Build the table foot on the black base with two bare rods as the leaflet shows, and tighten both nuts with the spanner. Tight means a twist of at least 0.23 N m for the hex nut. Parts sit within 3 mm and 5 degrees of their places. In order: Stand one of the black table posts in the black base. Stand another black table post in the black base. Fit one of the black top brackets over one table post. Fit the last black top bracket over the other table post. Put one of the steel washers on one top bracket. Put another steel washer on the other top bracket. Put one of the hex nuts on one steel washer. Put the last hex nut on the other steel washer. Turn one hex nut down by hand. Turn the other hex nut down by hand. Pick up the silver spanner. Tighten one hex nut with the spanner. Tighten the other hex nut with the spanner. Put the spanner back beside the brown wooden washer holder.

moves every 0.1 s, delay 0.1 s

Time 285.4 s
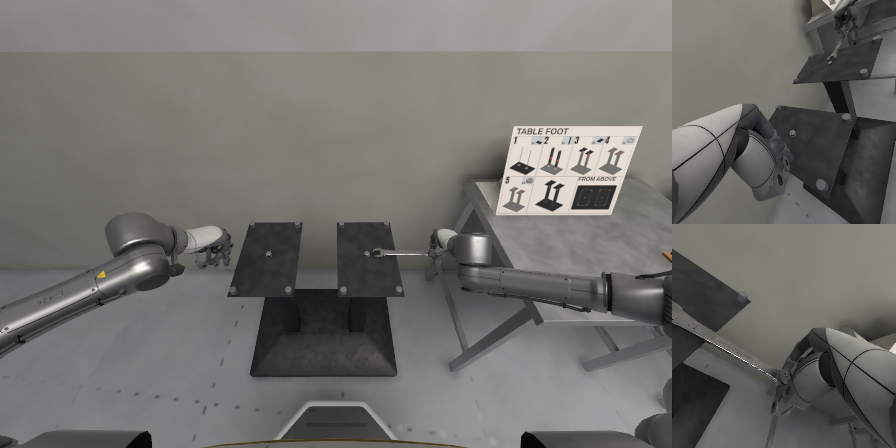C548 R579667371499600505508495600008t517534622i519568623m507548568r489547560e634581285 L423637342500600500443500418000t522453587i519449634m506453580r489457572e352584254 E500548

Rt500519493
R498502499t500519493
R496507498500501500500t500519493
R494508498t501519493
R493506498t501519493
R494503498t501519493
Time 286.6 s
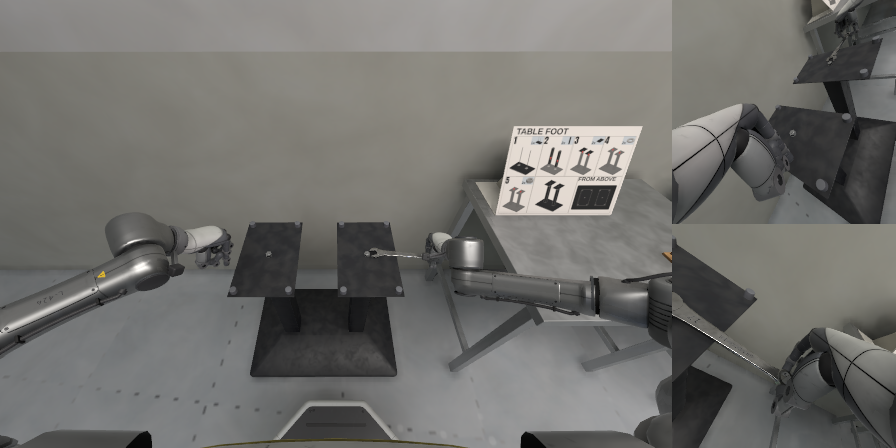C548 R576671371499600505509495599008t517534622i519568623m507548568r489547560e632585286 L423637343500600500443500418000t522453587i519449634m506453580r489457572e352584254 E500548

R501499500t501519493
Rt501519493
Rt501519494
Rt501519494
Rt501519493
R499499502500499500500t501519493
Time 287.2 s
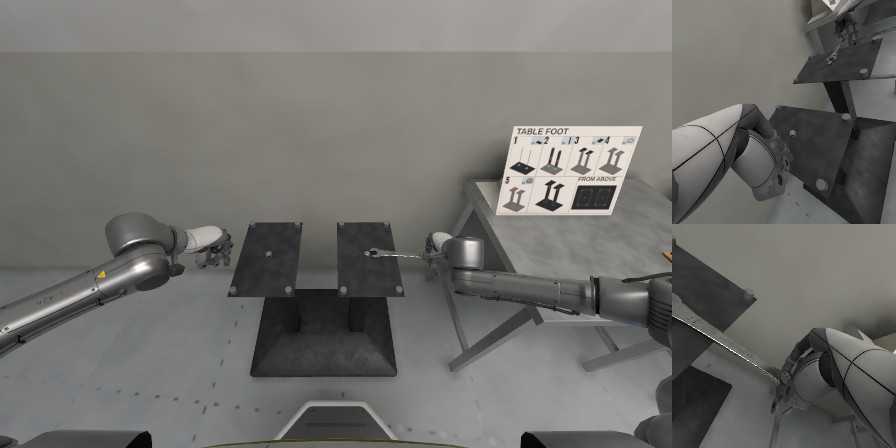C548 R576671371499600505509495599008t517534622i519568623m507548568r489547560e632584286 L423637343500600500443500418000t522453587i519449634m506453580r489457572e352584254 E500548

R497499508500496500500t501519493
R496499513500494500500t502519493
R496499510500495500500t502519493
R496498504t502519493
R497499498t502519494
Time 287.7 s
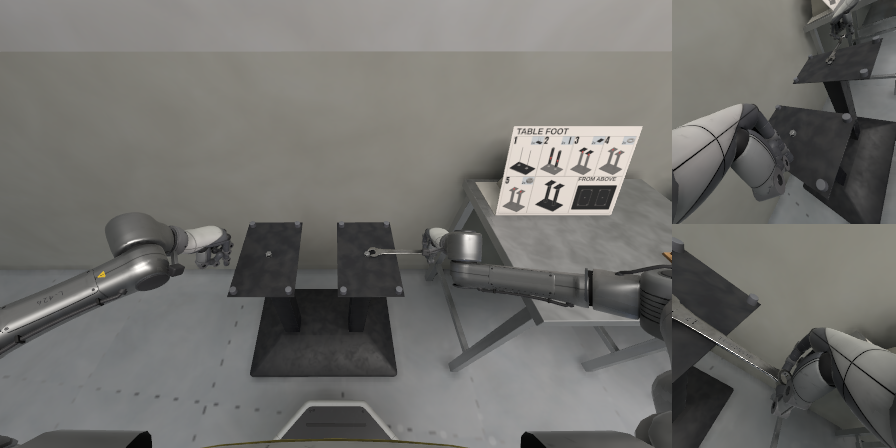C548 R575671375499600504502496600008t517534622i519568623m507548568r489547560e631584288 L423637342500600500443500418000t522453587i519449634m506453580r489457572e352584254 E500548

R499499494500502500500t502519494
R499499490500504500500t502519493
R498499488501505500500t502519493
R498499488501506500500t502519493
R499499489500506500500t502519493e500502499
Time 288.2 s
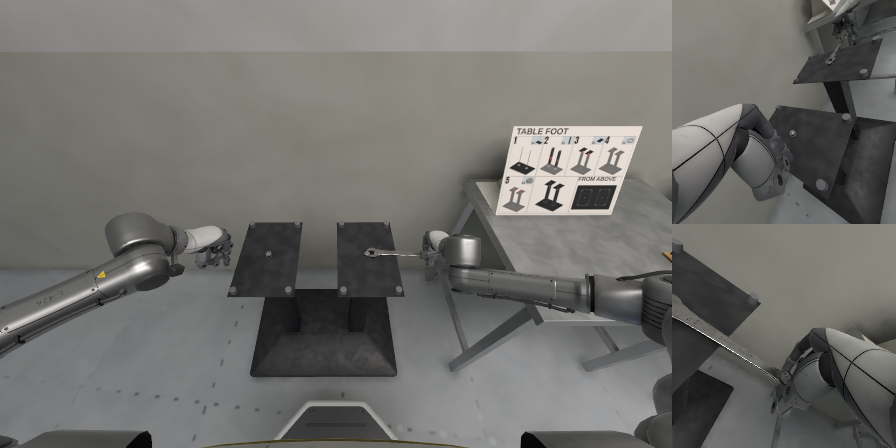C548 R574670371499600505508495600008t517534622i519568623m507548568r489547560e631585287 L423637342500600500443500418000t522453587i519449634m506453580r489457572e352584254 E500548

R499499493500504500500t502519493
R498499497t502519494
R498500502500498500500t502519494
R499499506500496500500t502519493
hold
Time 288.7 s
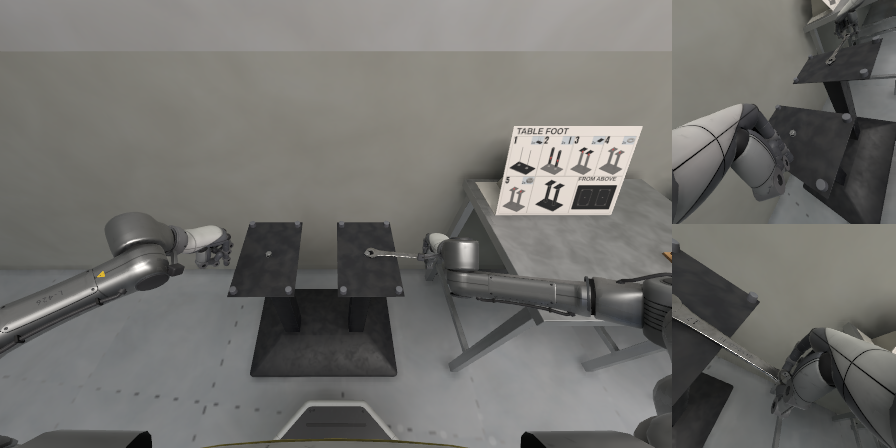C548 R573670370499600505511495599008t517534622i519568623m507548568r489547560e631586286 L423636343500600500443500418000t522453587i519449634m506453580r489457572e352584254 E500548

hold
hold
R499499500500499500500
R498500501
R497499497500502500500
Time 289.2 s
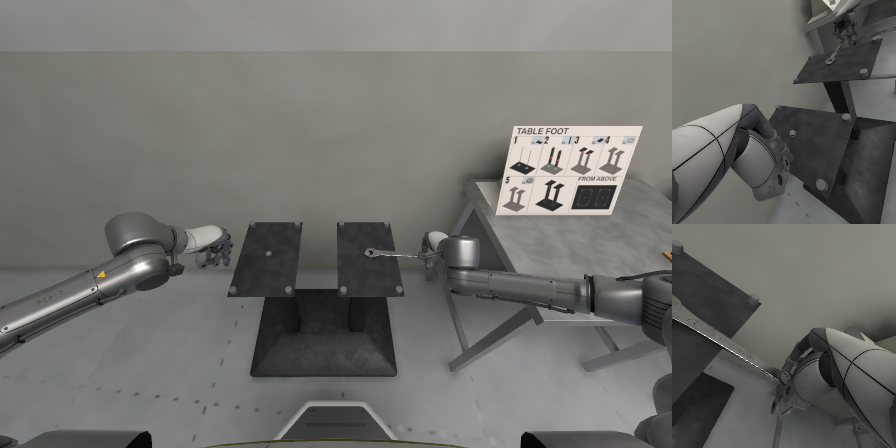C548 R573670371499600505508495600008t517534622i519568623m507548568r489547560e631585287 L423636343500600500443500418000t522453587i519449634m506453580r489457572e352584254 E500548

R497498493500504500500
R496497496500501500500
R496497501500498500500
R496497501
R497496499
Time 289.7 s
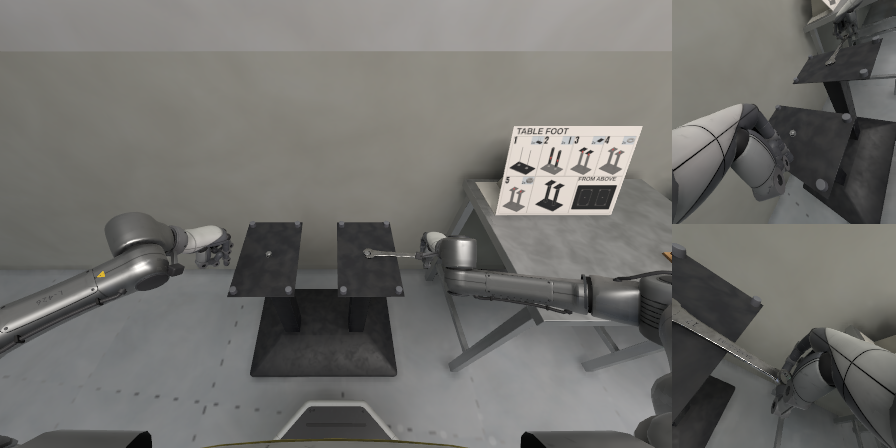C548 R571669370499600505510495599008t517534622i519568623m507548568r489547560e631586287 L423636343500600500443500418000t522453587i519449634m506453580r489457572e352584254 E500548

R498497498501501500500
hold
R500499499500500500500
R500499499
R500499497500501500500
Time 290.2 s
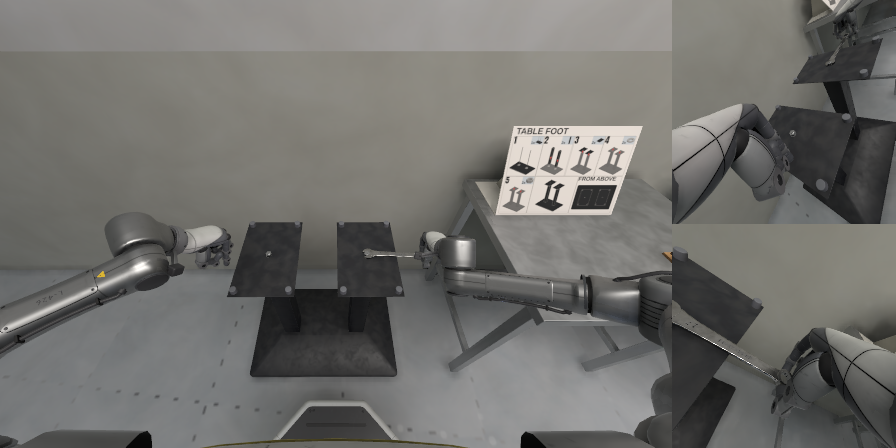C548 R570669370498600505510495599008t517534622i519568623m507548568r489547560e630586287 L423636343500600500443500418000t522453587i519449634m506453580r489457572e352584254 E500548

R498498487500507500500
R497497477500514500500
R495498472500517500500e496512494
R493499471500518499500e494514496
R491499471500518499500
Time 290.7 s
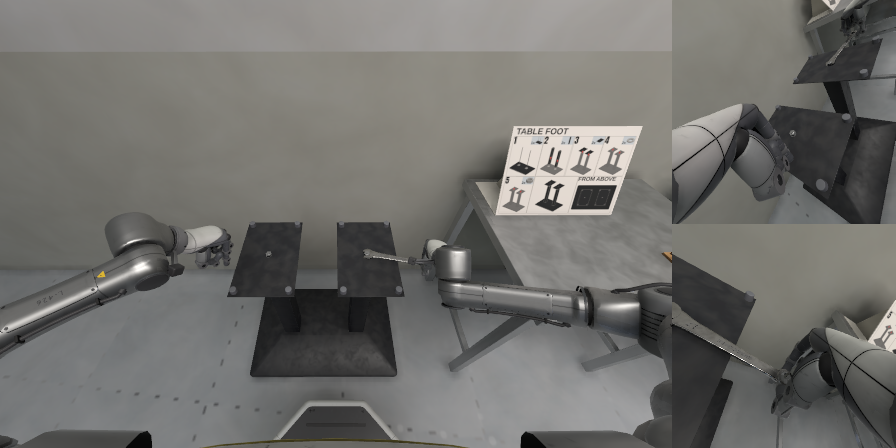C548 R569668361499600506530495595008t517534622i519568623m507548568r489547560e631589284 L423636343500600500443500418000t522453587i519449634m506453580r489457572e352584254 E500548

R489500471500519499500
R487500473500519500500
R485500474499518500500
R483500474499518499500e478524502
R481500476499518499500e475525503
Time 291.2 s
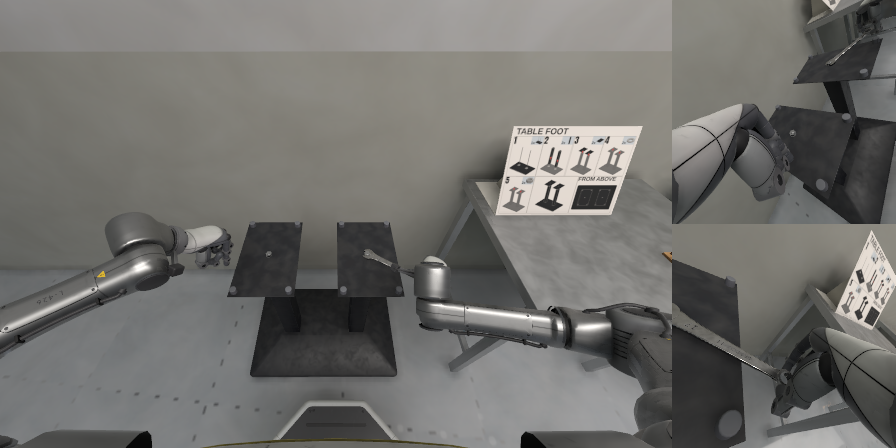C548 R563668346501600505560495580008t517534622i519568623m507548568r489547560e625601281 L423636343500600500443500418000t522453587i519449634m506453580r489457572e352584254 E500548

R481500478500518499500e474526502
R482499481500516499500
R488499488499510499500
hold
hold
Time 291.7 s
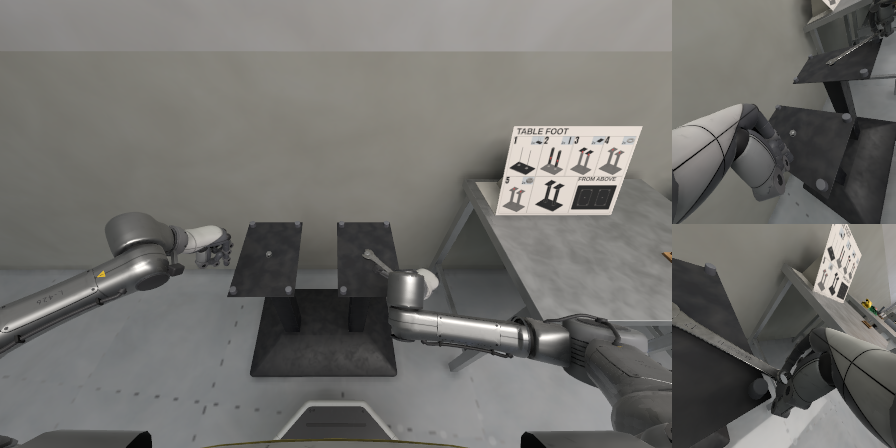C548 R556668337503600505578495562008t517534622i519568623m507548568r489547560e614612281 L423636343500600500443500418000t522453587i519449634m506453580r489457572e352584254 E500548

R500500499500500500500
R500499499
R504498500500498500500
R509497501500497500500
R512498498500498500500
R513498495500498500500
